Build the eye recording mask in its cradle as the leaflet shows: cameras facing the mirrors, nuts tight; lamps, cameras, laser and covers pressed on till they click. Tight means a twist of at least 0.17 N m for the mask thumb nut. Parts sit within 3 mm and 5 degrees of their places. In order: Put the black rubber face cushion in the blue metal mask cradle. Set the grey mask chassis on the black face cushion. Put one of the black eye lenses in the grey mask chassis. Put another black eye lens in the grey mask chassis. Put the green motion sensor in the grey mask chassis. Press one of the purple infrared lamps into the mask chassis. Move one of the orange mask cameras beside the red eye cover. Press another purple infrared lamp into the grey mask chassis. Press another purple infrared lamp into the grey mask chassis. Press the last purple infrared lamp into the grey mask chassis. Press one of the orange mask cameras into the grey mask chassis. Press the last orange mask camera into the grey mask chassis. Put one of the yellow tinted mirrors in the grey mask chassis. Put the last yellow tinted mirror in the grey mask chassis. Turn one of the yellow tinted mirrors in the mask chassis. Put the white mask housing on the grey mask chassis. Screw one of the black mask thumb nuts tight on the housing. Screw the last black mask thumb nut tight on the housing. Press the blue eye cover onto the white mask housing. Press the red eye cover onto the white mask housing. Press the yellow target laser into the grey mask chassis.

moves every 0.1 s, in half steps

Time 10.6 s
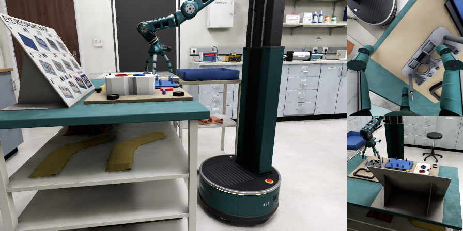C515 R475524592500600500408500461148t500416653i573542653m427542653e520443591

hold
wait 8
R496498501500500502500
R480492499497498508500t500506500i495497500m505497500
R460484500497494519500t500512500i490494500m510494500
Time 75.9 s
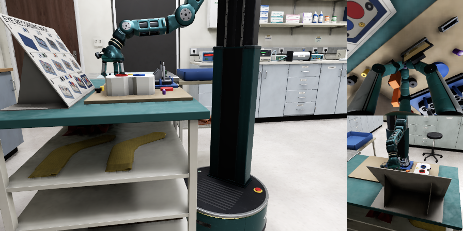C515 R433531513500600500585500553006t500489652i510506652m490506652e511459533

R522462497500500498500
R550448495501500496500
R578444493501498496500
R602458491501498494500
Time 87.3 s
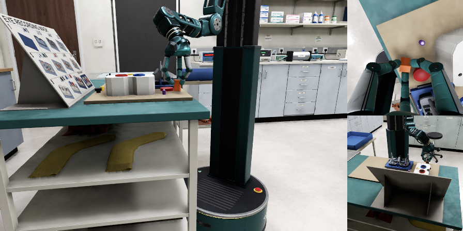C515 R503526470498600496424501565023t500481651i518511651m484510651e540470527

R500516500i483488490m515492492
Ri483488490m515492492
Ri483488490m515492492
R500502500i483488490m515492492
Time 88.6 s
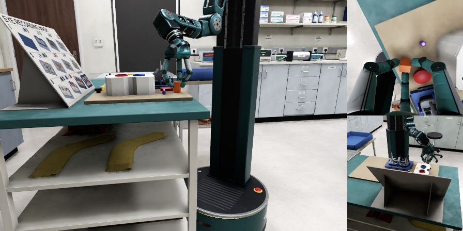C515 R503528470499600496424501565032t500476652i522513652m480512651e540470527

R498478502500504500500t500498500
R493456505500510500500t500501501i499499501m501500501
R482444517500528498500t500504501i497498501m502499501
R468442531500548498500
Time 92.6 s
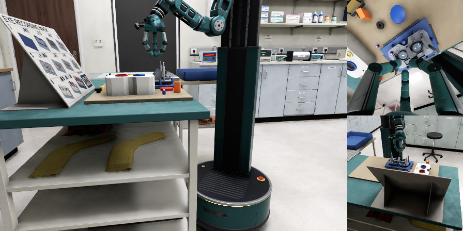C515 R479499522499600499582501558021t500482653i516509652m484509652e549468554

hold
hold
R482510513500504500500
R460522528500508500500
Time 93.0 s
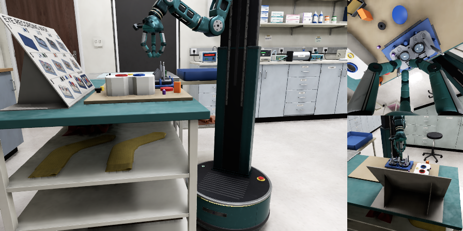C515 R476501521500600500582500557021t500482653i516509652m484509652e548468554

R431538540500512500500
R410550545500516500500
R400556547500518500500
R398556549500520502500
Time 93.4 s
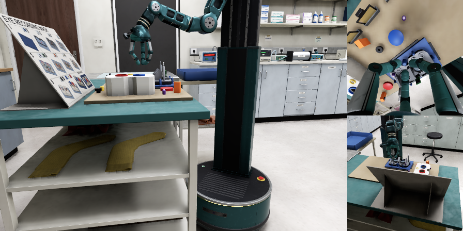C515 R460510530501600500588499548021t500482653i516509652m484509652e538464555

R403554553500518502500
R410550551500516502500
R429538539500514502500
R449526526500510502500
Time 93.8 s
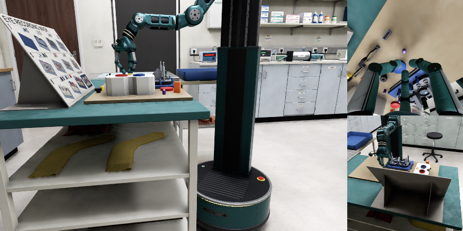C515 R441521540501600500593499537021t500481653i516509652m484509652e522455556

R473514512
hold
hold
hold
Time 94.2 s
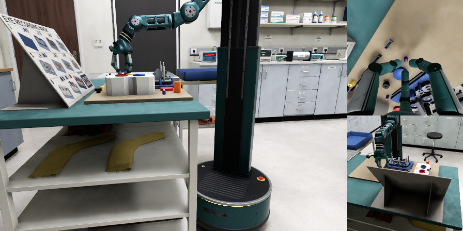C515 R438523542501600500594499535021t500482653i516509652m484509652e518452556

R500500500
hold
R500512500
R504532501500502500500
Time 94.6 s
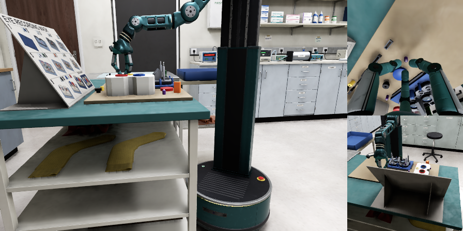C515 R438523542501600500594499535021t500481653i516509652m484509652e518452556

R504542501
R502538502
R500524500
hold
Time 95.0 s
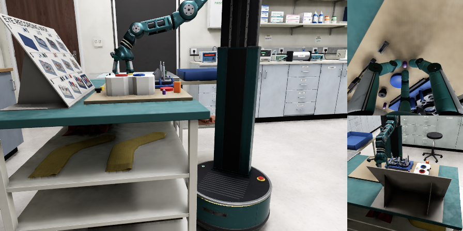C515 R439531542501600500594499534021t500482653i516509652m484509652e516450556

hold
hold
R500500500t500506500i496498500m504498500
hold
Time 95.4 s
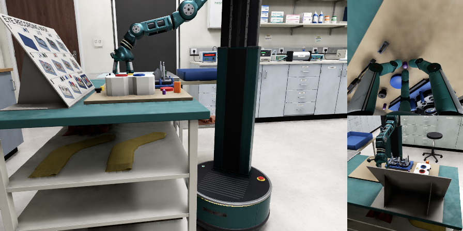C515 R439531542501600500594499534017t500484653i515509653m485509652e516450556

Rt500506500i496498500m504498500
Rt500505500i496497500m504497500
Ri496498500m504498500
Rt500503498i497498498m503498498
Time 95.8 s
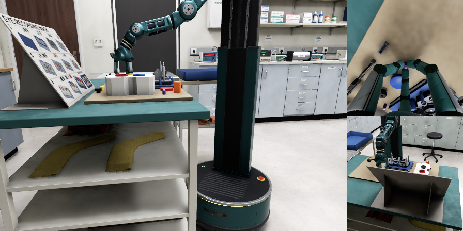C515 R438531542500600500594500534009t500489653i512507653m488507653e516450556

Rt500508495i490494494m510495494
Rt500513493i485491490m515491490
Rt500513493i484491490m516491490
Rt500513493i483490489m517490489
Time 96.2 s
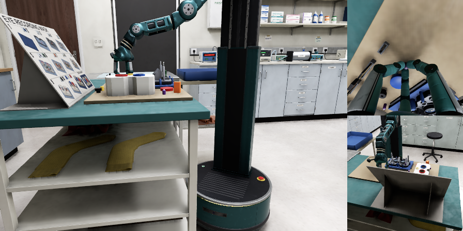C515 R438531542500600500594500534006t500491652i511506652m490506652e516450556

hold
hold
R505484495500488500500
R513466490500474500500
R524458484500454498500
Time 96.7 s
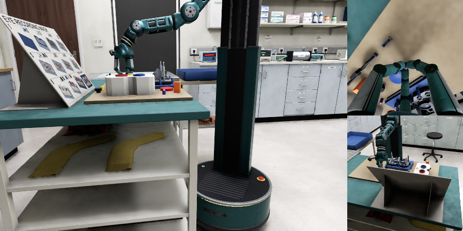C515 R440527541500600500589500546006t500491652i511506652m490506652e518452556

R533458477500436498500
R540464470499424496500
R545470465497418496500
R549480461497416496500
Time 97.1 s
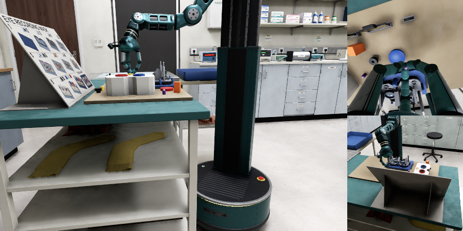C515 R449520534501600500552499585006t500491652i511506652m490506652e522455557

R551490458497416494500
R555496458497416494500
R555498458497416494500
R558500455497416494500
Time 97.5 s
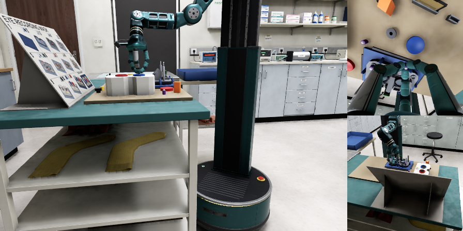C515 R460519526504600501494499600006t500491652i511506652m490506652e522454555

R556500455497418494500
R555500458495422495500
R549500463495426495500
R538500470497442494500
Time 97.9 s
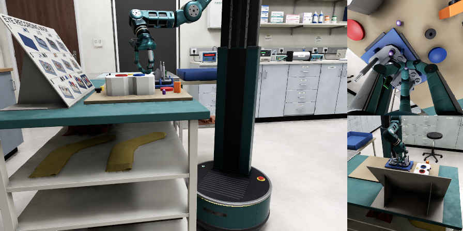C515 R470519517506600501442503582006t500491652i511506652m490506652e520452549

R527500480497460496500
R515498490500480498500
hold
hold
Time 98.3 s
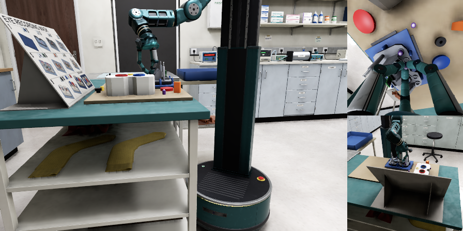C515 R473518515507600501432504573006t500491652i511506652m490506652e520451547

hold
R500512500
R500522500
R500526500
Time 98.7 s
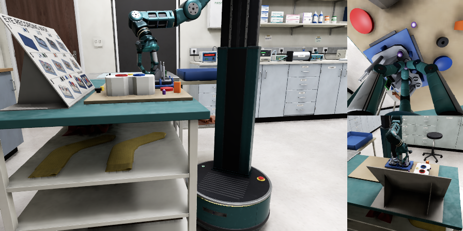C515 R473521515507600501433504574006t500491652i511506652m490506652e519451547

R498522498
R500512500
hold
R500500500
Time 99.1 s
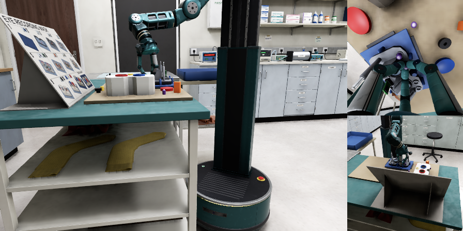C515 R473524515507600501433504574006t500491652i511506652m490506652e518450546

hold
R500502500
R500506500
R500512500
R500518500
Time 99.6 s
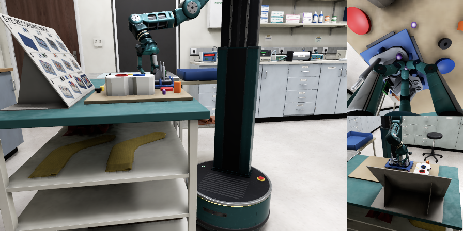C515 R473524515507600501433504574006t500491652i511506651m490506651e518449546

R500522500
R500522500
R502520500
R502512500
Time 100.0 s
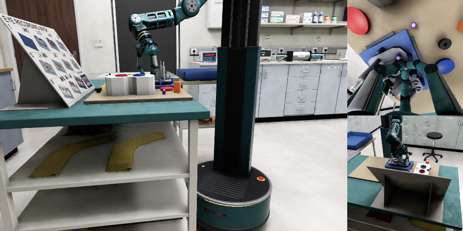C515 R473524515507600501433504574006t500491652i511506651m490506651e516448546

R502504500
R502500500
R500498500
hold
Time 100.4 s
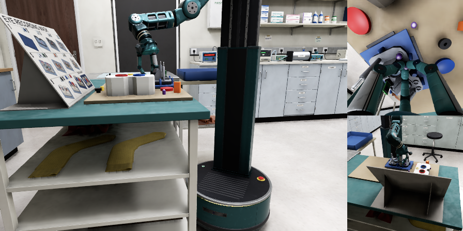C515 R473524515507600501433504574006t500491652i511506651m490506651e518450546

hold
R500500500t500507496i491495495m509495495
Rt500499500i499500500m501500500
Ri501500500m499500500
Rt500499500i501501500m499501500
Rt500498500i502501500m499501500
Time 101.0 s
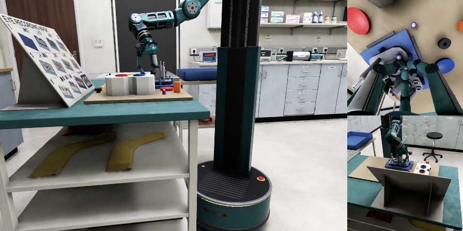C515 R473524515507600501433504574010t500489652i512507652m488507652e518450546

hold
Rm499501500
Rt500499500i500500499
R500494500t500499500i498499500
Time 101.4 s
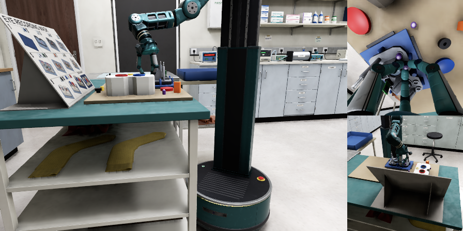C515 R473524515507600501433504574011t500488652i513508652m488507652e518450546

R500480500m499501500
R502478500t500503501i498499501m503499501
R502488500i497498501
R502498500t500504501i496498501
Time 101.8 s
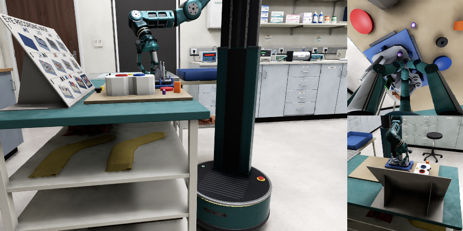C515 R473520515507600501433504574009t500489653i512507653m488507653e519451547

Rt500505500i496497500m504497500
Rt500505500i495497500m505497500
Ri495497500
R500504500500500502500i495497499m505497499
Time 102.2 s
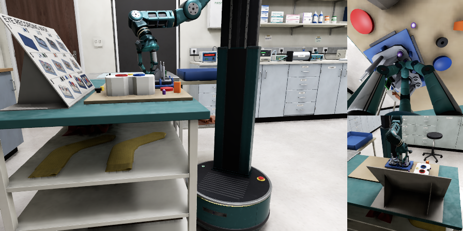C515 R473520515507600501433504574001t500493654i508505654m492505653e519451547

R500510502499500506500t500506497i493496496m506497497
R502516502497500508500t500507497m506496497
R502522502497500510500t500508496i491495495m509495495
R502524502m509495495
